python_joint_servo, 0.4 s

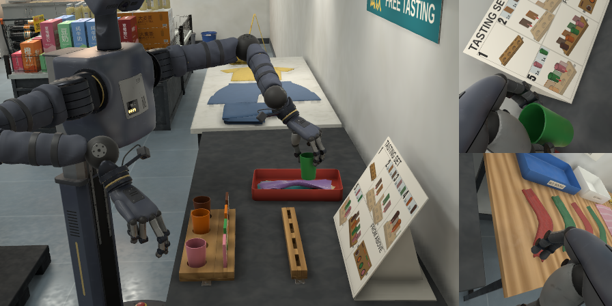R joints 98 100 -107 125 55 -58 51, 422 -458 194, 0 -1 -100, 96 -28 0, 73, tips 15 2 125, 24 91 125, 6 91 125, -9 40 66, -21 39 60. L joints 99 48 -117 104 47 -44 59, 605 197 170, 13 8 -99, -94 33 -10, 45, tips 16 -14 124, 24 -74 125, 6 -73 125, -10 -42 56, -22 -42 51. Torso joints 738. Base. Camera 1020 -1343 785, -38 86 -35, 92 39 -4
right.servo_j([1.708, 1.752, -1.862, 2.176, 0.965, -1.005, 0.891])
right.gripper.move(0.073)
right.move_thumb(0.015, 0.002, 0.125)
right.move_index(0.024, 0.091, 0.125)
right.move_middle(0.006, 0.091, 0.125)
right.move_ring(-0.009, 0.040, 0.066)
right.move_little(-0.021, 0.039, 0.060)
left.servo_j([1.722, 0.830, -2.036, 1.823, 0.828, -0.763, 1.033])
left.gripper.move(0.045)
left.move_thumb(0.016, -0.014, 0.124)
left.move_index(0.024, -0.074, 0.125)
left.move_middle(0.006, -0.073, 0.125)
left.move_ring(-0.010, -0.042, 0.056)
left.move_little(-0.022, -0.042, 0.051)
torso.move(0.738)
base.move(0.000, 0.000, 0.000)

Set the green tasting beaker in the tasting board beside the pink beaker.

right.gripper.move(0.074)
right.move_ring(-0.010, 0.040, 0.066)
left.servo_j([1.707, 0.699, -1.986, 1.959, 0.736, -1.003, 1.297])
left.gripper.move(0.030)
left.move_thumb(0.016, -0.026, 0.123)
left.move_index(0.023, -0.068, 0.124)
left.move_middle(0.006, -0.066, 0.124)
left.move_ring(-0.010, -0.042, 0.057)
left.move_little(-0.021, -0.042, 0.051)
